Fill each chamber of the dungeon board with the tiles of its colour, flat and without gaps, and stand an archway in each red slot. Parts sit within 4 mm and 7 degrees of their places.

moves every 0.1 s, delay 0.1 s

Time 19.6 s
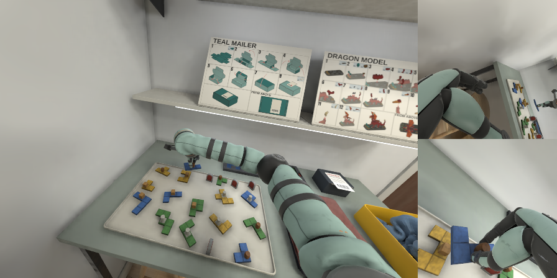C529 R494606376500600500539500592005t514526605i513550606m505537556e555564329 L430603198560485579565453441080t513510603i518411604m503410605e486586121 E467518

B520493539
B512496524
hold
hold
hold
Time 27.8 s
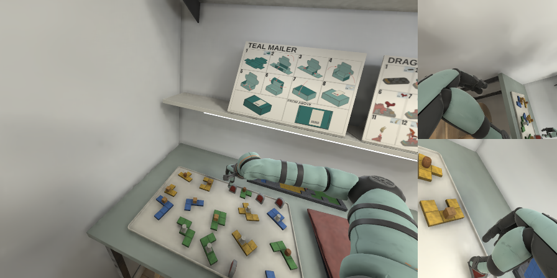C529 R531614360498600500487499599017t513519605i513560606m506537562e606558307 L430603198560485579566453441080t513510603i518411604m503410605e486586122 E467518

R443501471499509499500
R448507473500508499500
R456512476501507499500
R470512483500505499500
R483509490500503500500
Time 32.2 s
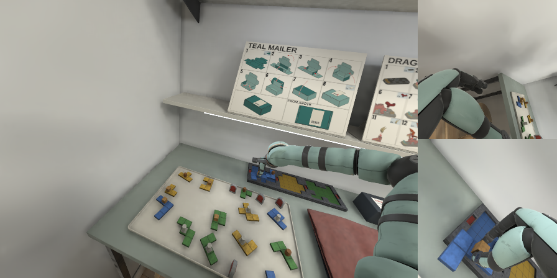C529 R578611379499600498525502597005t513526605i513550605m506537553e608536299 L430603198560485579566453441080t513510603i518411604m503410605e486586122 E467518

R541521518501504500500
R529518512
R516512506500502499500
R506505501500501499500
R501500499
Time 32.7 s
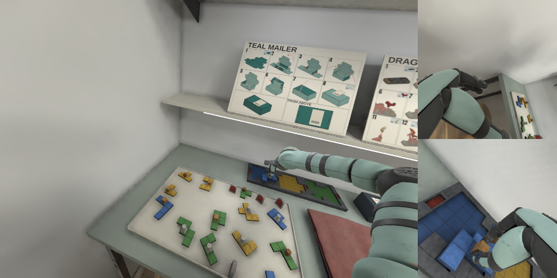C529 R594620387499600498530502595005t513526605i513550605m506537553e610546300 L429603198560485579566453441080t513510603i518411604m503410605e485586122 E467518

hold
hold
hold
hold
R499497499
R498497498
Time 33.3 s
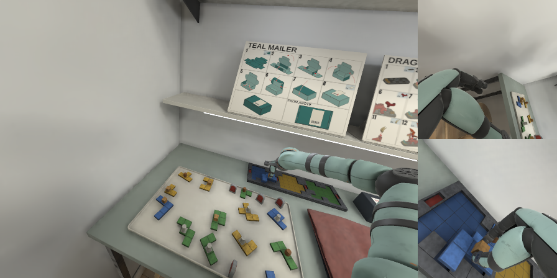C529 R595620387500600498530502596005t513526605i513550605m506537553e610546300 L430603198560485579566453441080t513510603i518411604m503410605e486586122 E467518

R498497498
hold
hold
R500499500502501502500t502512496
R501500500504502504500
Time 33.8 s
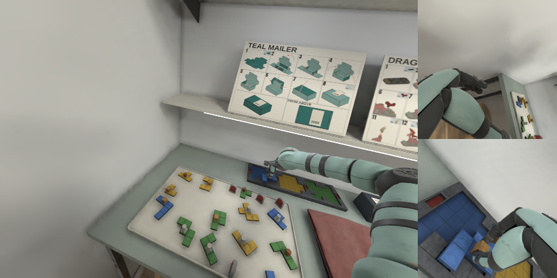C529 R594620387500600498530502596005t513526605i513550605m506537553e610546300 L430603198560485579566453441080t513510603i518411604m503410605e486586122 E467518

R500501499503501503500
R500502499
R500502498498500500500
R500501498497500499500
hold
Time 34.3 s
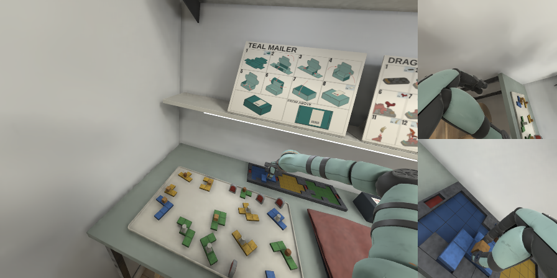C529 R595622387496600500531501595005t513526604i513550605m506537553e610547300 L430603198560485579566453441080t513510603i518411604m503410605e486586122 E467518

R499499499
hold
hold
R500499499t501509498i501492498
R500501498501499501500t500503499i500497499
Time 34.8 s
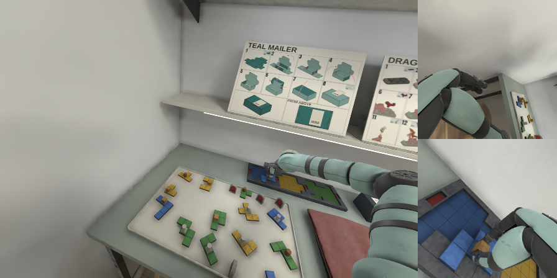C529 R595623387497600499531502595005t513526604i513550605m506537553e610548300 L429603198560485579566453441080t513510603i518411604m503410605e486586122 E467518

R500500498t500499500i500500499
Rt500499500i500501500
Rt500498500i500502500
Rt500498500i500502500
R500496499501500500500t500494500i500506500m500500501
R500493499i500507500m500498503
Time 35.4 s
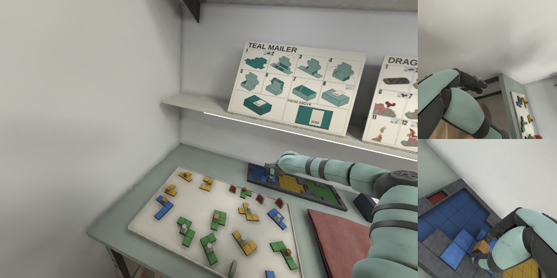C529 R595624387496600500530502595009t513524605i513553605m506537553e611548300 L430603198560485579566453441080t513510603i518411604m503410605e486586122 E467518

R499489498t500497500m500498506
R497485498500499500500m500499506
R491483497500495500500m500500505
R482484495500490500500m499501504
R470489493500483499500
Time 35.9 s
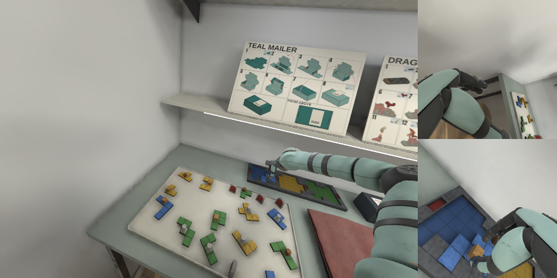C529 R593618386496600500527501596016t513519605i513559606m506536560e610543300 L429603198560485579566453441080t513510603i518411604m503410605e485586122 E467518

R460495491500477499500
R454498489500475500500
R452498488500473500500
R451498489500472500500
R450498489500472500500
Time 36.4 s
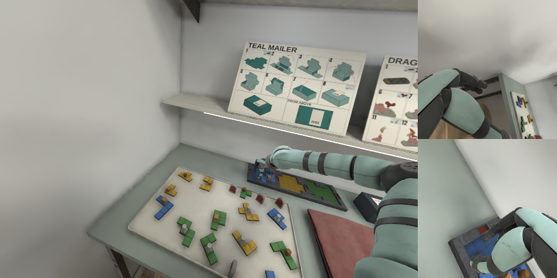C529 R571616381498600499485501599016t513519605i513560606m505536562e610542300 L430603198560485579566453441080t513510603i518411604m503410605e486586122 E467518

R450498488500472500500
R451498488501472500500
R451498488501472500500
R451498488500472500500
R451498488500472500500
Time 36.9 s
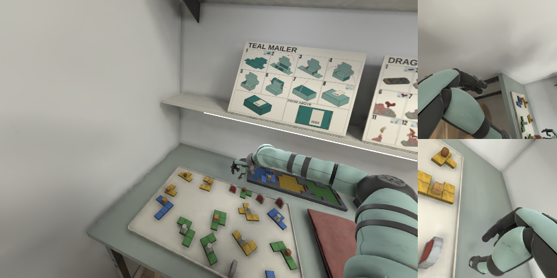C529 R544616376500600499436501577016t513519605i513560606m505536562e607557305 L430603198560485579566453441080t513510603i518411604m503410605e486586122 E467518

R452499489501473501500
R456502490501475501500
R463506491500479500500
R474507493500486500500
R485506495501491500500
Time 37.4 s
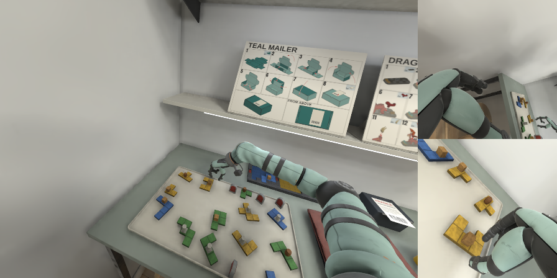C529 R519618370500600499407500538016t513519605i513560606m505536562e595572314 L430603198560485579566453441080t513510603i518411604m503410605e486586122 E467518

R493503497
hold
hold
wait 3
R501498499
hold
